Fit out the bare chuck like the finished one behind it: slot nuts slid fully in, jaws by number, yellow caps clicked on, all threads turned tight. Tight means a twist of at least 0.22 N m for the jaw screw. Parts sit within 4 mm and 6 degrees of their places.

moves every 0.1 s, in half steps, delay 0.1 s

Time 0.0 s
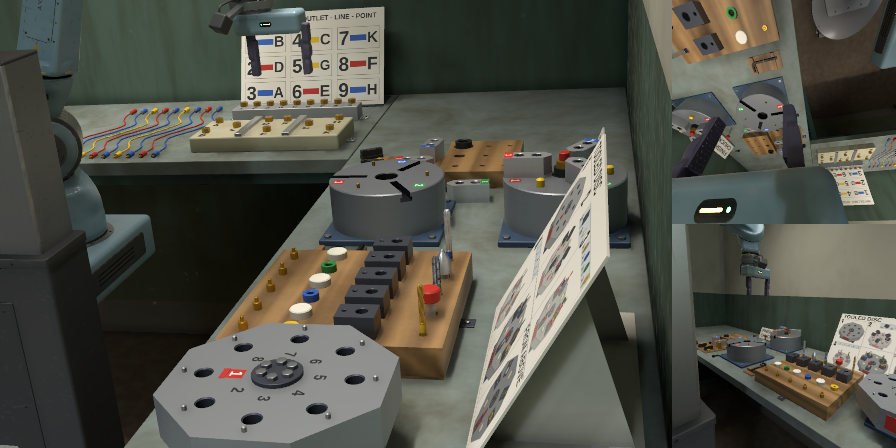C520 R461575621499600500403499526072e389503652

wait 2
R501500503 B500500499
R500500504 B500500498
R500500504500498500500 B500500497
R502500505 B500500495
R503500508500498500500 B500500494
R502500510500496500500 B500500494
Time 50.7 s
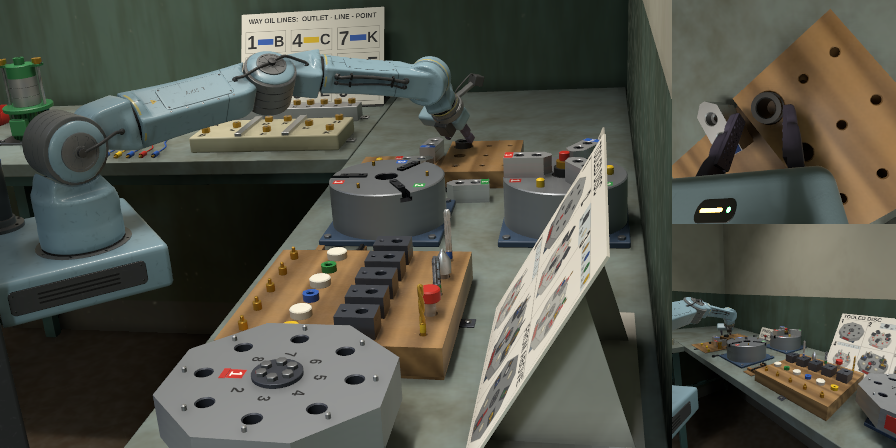C520 R558646747545577546571500430047e457594701

hold
R501504503
hold
hold
R500498500500500500462
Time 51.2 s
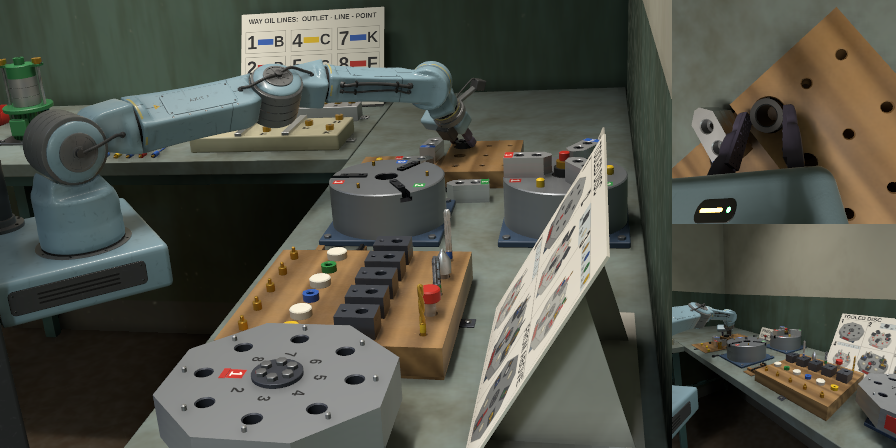C520 R559648749545577546571500430038e460600698

hold
R501500498
hold
hold
hold
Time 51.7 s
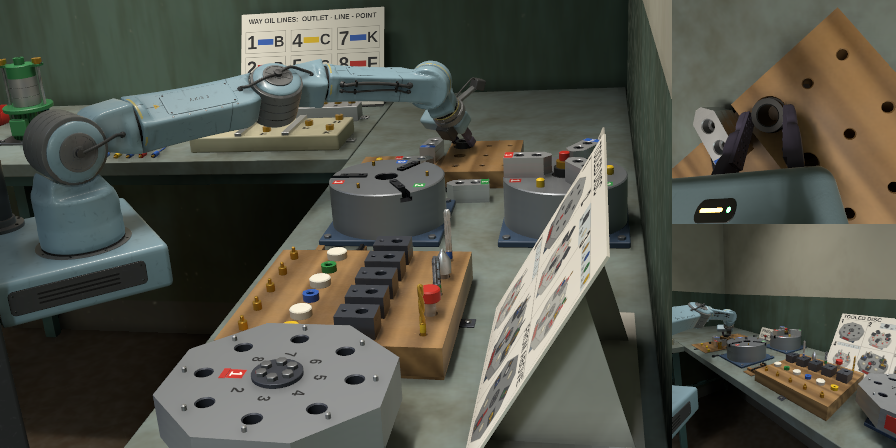C520 R559648749544577546571500430035e460599698

R501494498
R501484498
R501476498
R501474498
R501472498
R501468498
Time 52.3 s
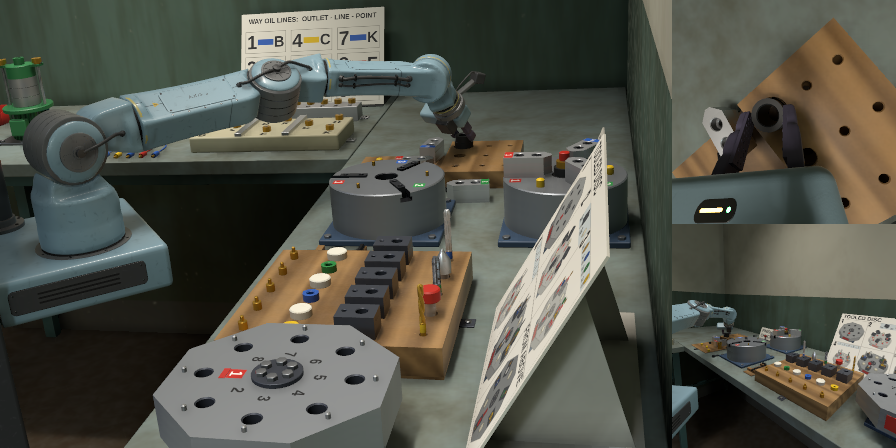C520 R559644749544577546571501430034e459597698

R501468498
R499466493
R489462481500496500500
R479458465497494501500
R469460446496488503500
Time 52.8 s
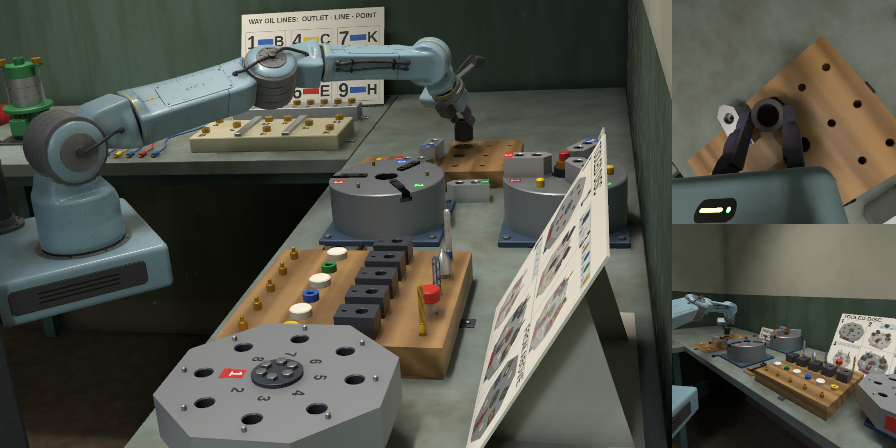C520 R558635747544577546572500431034e457589700

R459470426496476503500e471420508
R451474411494466504500e481420488
R445476403494460504500e491422469
R443478395496456504500
R441480390496454504500
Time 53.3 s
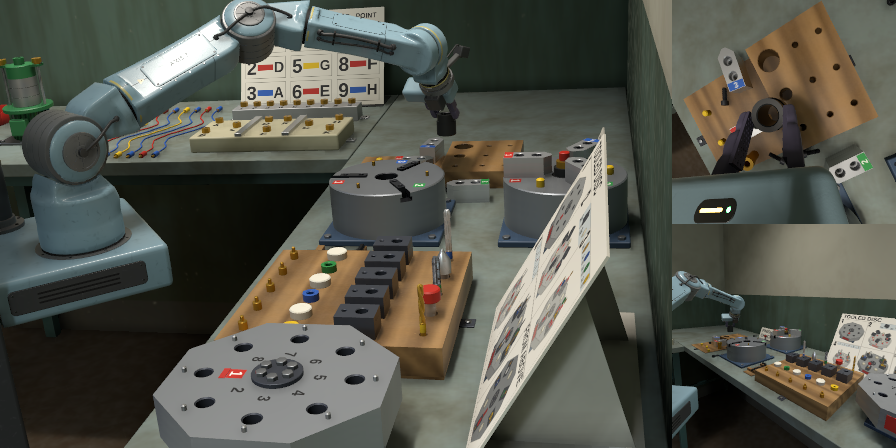C520 R546626727531580552587499450034e451566700

R442480393498454504500
R440480392500452504500
R441478390501452503500
R443478391504454502500
R443480391505456503500
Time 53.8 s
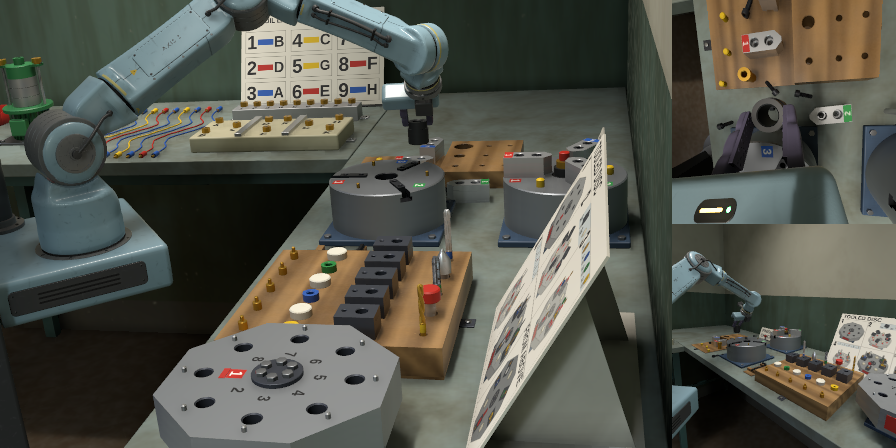C520 R530620697505580559600501491034e452550682

R442482388506458501500
R446490397506464501500
R457506416504478502500e507488450
R472522439502488501500
R487528469
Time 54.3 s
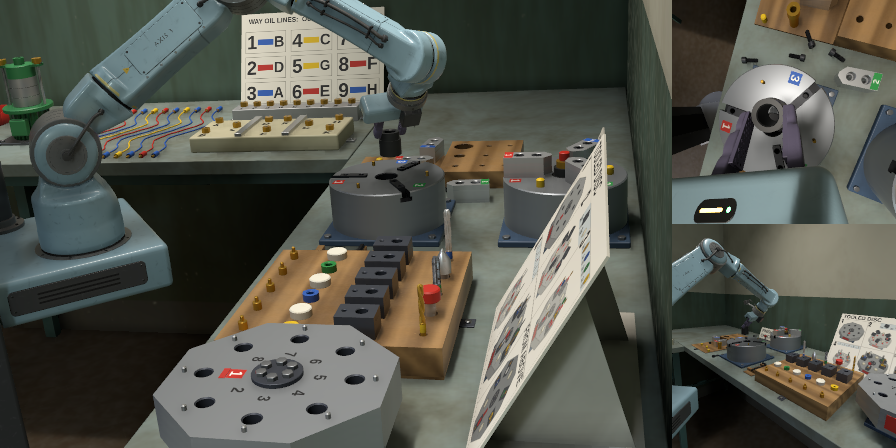C520 R515617671484577562597501524034e453541663

R496528487
R499516497
hold
hold
hold
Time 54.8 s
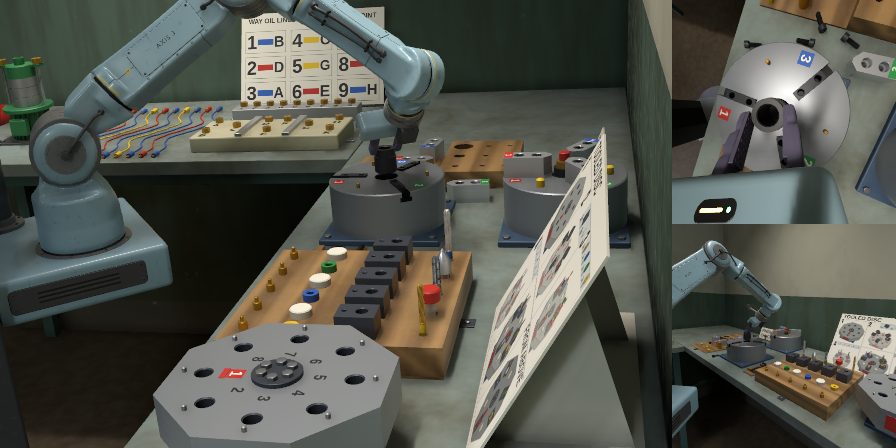C520 R513622666483577562596501527034e455543661

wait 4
R500502500
R500504500
R498506499
R498508499
R500510500
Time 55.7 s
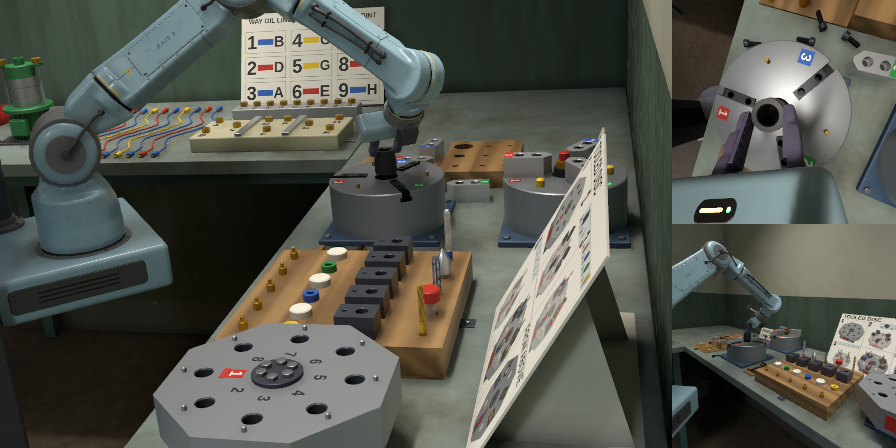C520 R513623666483577562596500527034e455543661

R500512500
R500512500
R500510500
R500510500
R500510500
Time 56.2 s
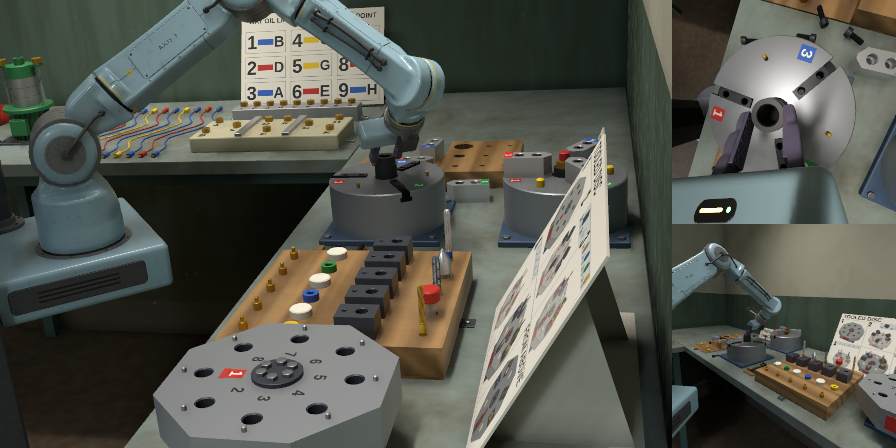C520 R513626666483577562596501527034e456545661

R500510500
R500510500
R500512500
R500512500
R500510500
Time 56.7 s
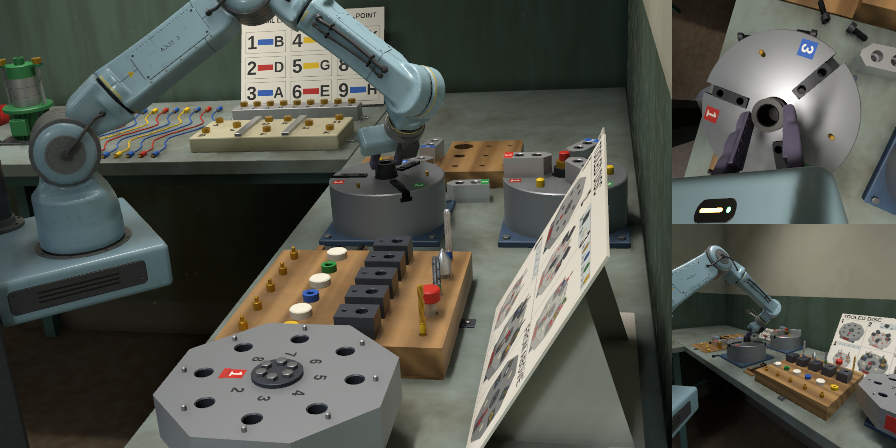C520 R513630666483577562596501527034e457546661

R500510500
R500510500
R500508500
R500506500
R500504500
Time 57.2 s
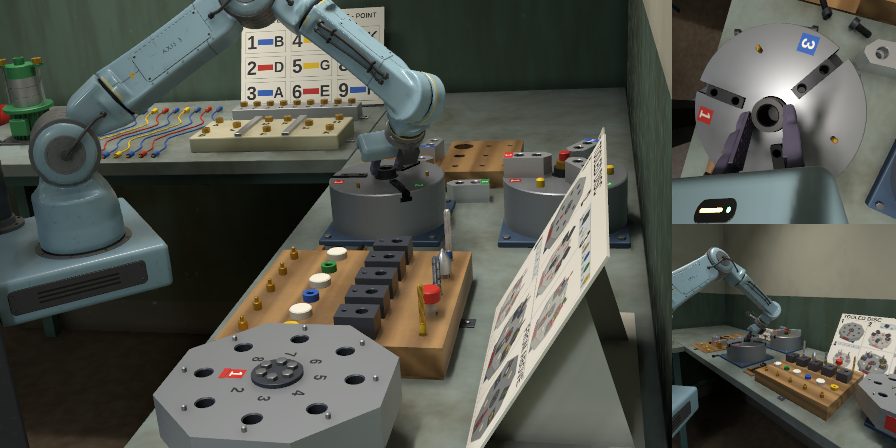C520 R513632666483577562596501527034e458548661

hold
hold
R500502500501500498510
hold
R500500500
hold
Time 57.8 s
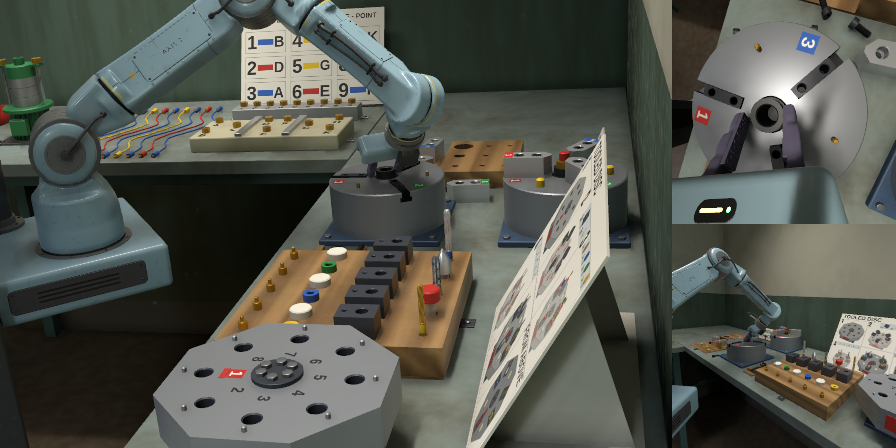C520 R513633666483577562596500527045e458548661

hold
hold
R503488495
R505474494
R508464502498498499500
R510464516495496497494
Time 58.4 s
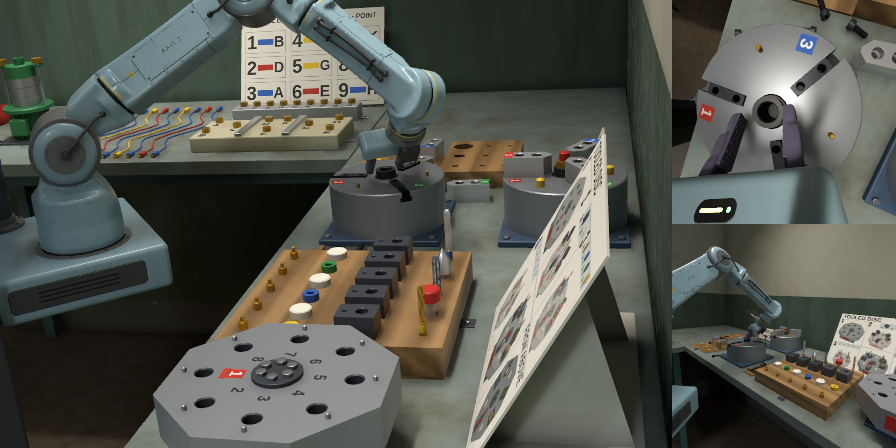C520 R513630666483577562596500527045e458547660

R507478544488492492500
R504496572483488485500
R503510597474480480500e465496592
R502514608465474476500e459504609
R500518616462470474500e455512612
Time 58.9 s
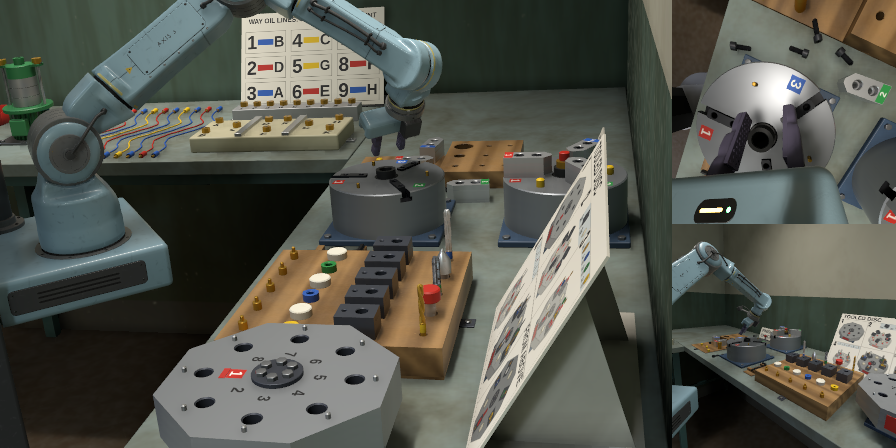C520 R515626683486588546592494540039e450544679

R501522614461470476500e457524608
R503534611460468478500
R501544606462470483500
R500544594469476487500
R503538580478482491500
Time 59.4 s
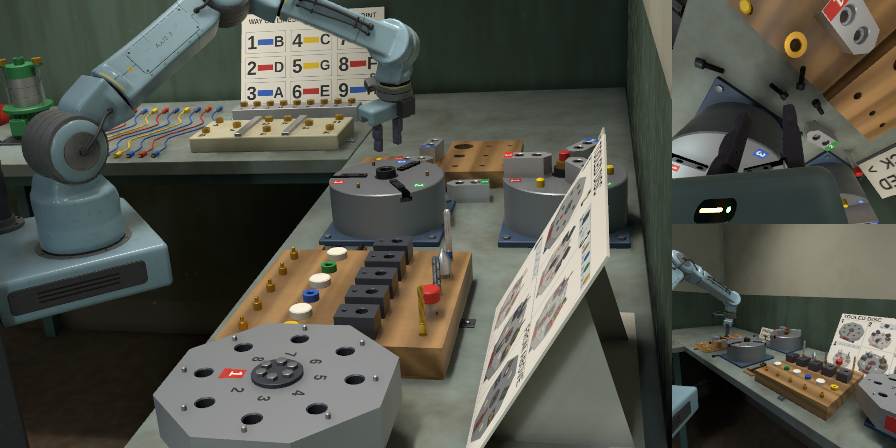C520 R516634711496599511576496565039e442553702

R501526561487490496500
R502514537
R501504516
hold
R500500500
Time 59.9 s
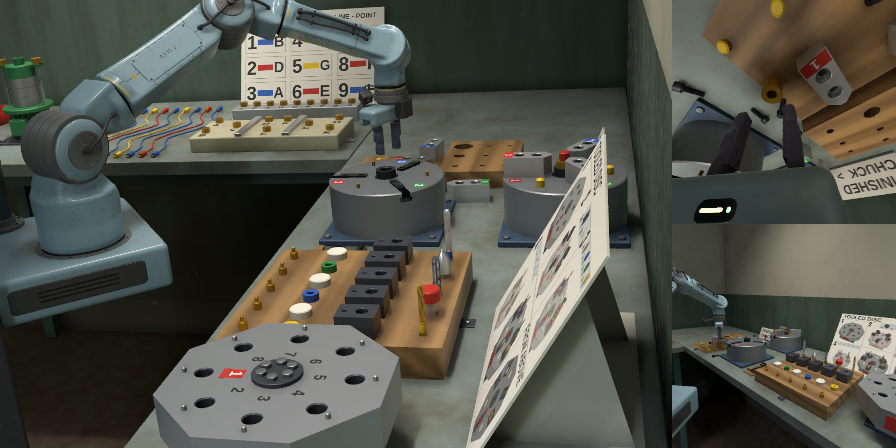C520 R516640725500600500570501571039e440563711

hold
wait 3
R500508500
R499520502
R499534502
R497540501
